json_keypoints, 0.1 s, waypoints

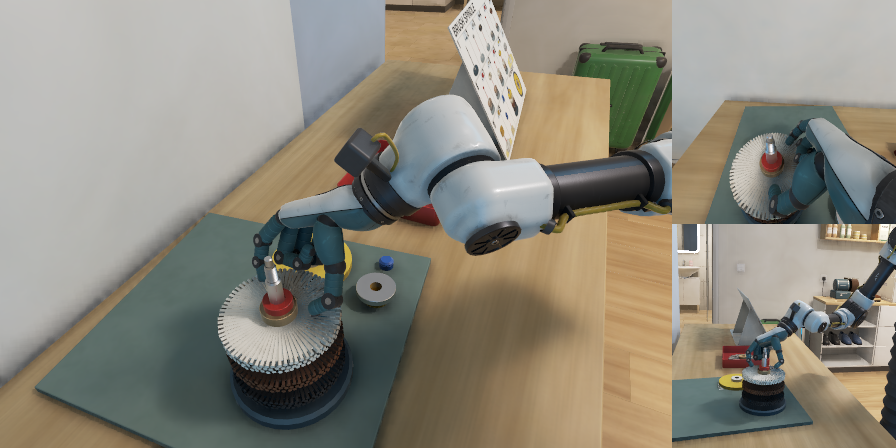R 509 -412 912, 46 32 -83, 57 -82 0, 43, tips 14 8 117, 15 86 118, 6 45 69, -10 40 61, -21 40 56. Base. Camera 513 -91 1250, -15 -77 -62, -97 24 -6
{"arm": {"points": [453.5, -450.3, 1011.4, 490.8, -386.6, 911.7, 526.6, -438.2, 911.9], "thumb": [13.8, 7.6, 116.7], "index": [15.3, 86.1, 118.0], "middle": [6.3, 44.7, 68.7], "ring": [-9.8, 40.3, 61.4], "little": [-21.3, 39.9, 55.7]}, "base": [0.0, 0.0, 0.000]}

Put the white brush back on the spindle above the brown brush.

{"arm": {"points": [440.4, -462.6, 1022.4, 477.9, -399.1, 922.8, 513.2, -450.4, 922.8], "thumb": [14.4, 7.1, 116.1], "index": [15.4, 86.0, 118.1], "middle": [6.3, 43.9, 72.7], "ring": [-9.9, 40.5, 62.8], "little": [-20.7, 39.6, 57.6]}, "base": [0.0, -0.2, -0.001]}
